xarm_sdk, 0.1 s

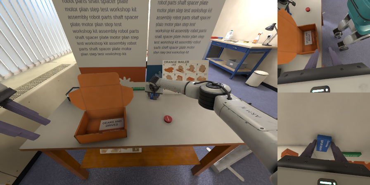R 735 -316 819, 49 -25 -84, 47 88 0, 65. L 418 256 1035, -6 -50 -87, -99 13 0, 44. Base. Head -15 36. Camera 154 -23 1321, 78 -21 -59, -26 -96 0
right.set_servo_cartesian([735.1, -315.6, 819.5, 179.7, 33.2, 152.0])
right.set_gripper_position(431)
left.set_servo_cartesian([418.4, 256.0, 1035.2, 180.0, -30.1, -97.3])
left.set_gripper_position(295)
base.move(0.0, 0.0, 0.0)
head.move(-15.3, 36.3)

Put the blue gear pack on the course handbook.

right.set_gripper_position(300)
